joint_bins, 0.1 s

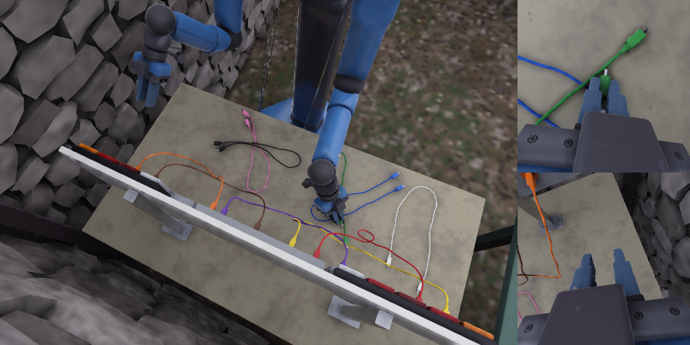R joints 1 6 137 1 -101 -1, 525 -220 295, 67 0 -74, 0 -100 0, 26. L joints 16 -4 99 -26 -79 60, 425 416 19, 13 48 -87, 97 -26 0, 12. Torso joints 683. Base. Camera 743 393 1042, -27 -26 -93, -59 81 -5

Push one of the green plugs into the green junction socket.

128 128 128 128 128 128 72 129 121 140 134 128 115 1 128 128 128 128
